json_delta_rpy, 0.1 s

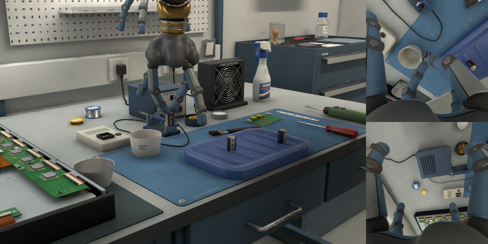R 746 -360 1090, 0 0 -100, 17 99 0, 195, tips 0 -110 179, 109 0 179, 0 109 179, -109 0 179. L 655 9 918, 5 -6 -100, -71 -70 0, 2, tips 0 10 179, 128 0 172, 0 -12 179, -116 0 177. Camera 544 1024 1168, 8 -96 -27, -100 -8 -1

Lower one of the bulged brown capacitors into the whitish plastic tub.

{"left": {"position": {"x": 17.7, "y": 2.4, "z": -1.3}, "grip": 0.00}}
